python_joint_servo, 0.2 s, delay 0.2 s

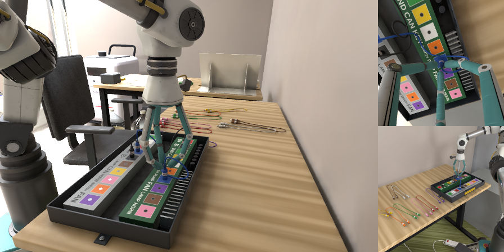R joints 43 125 -41 121 -67 68 -80, 351 -459 79, 0 0 -100, -6 -100 0, 16, tips 0 -14 198, 13 8 198, -13 6 198. Torso joints 151. Base. Camera 186 -887 346, 44 82 -36, 89 -46 2
arm.servo_j([0.751, 2.182, -0.715, 2.119, -1.168, 1.181, -1.391])
arm.gripper.move(0.016)
arm.move_thumb(0.000, -0.014, 0.198)
arm.move_index(0.013, 0.008, 0.198)
arm.move_middle(-0.013, 0.006, 0.198)
torso.move(0.151)
base.move(0.000, 0.000, 0.000)

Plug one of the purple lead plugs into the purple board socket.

arm.servo_j([0.777, 2.222, -0.663, 2.099, -1.102, 1.253, -1.422])
arm.gripper.move(0.021)
arm.move_thumb(0.000, -0.017, 0.200)
arm.move_index(0.015, 0.009, 0.199)
arm.move_middle(-0.014, 0.008, 0.199)
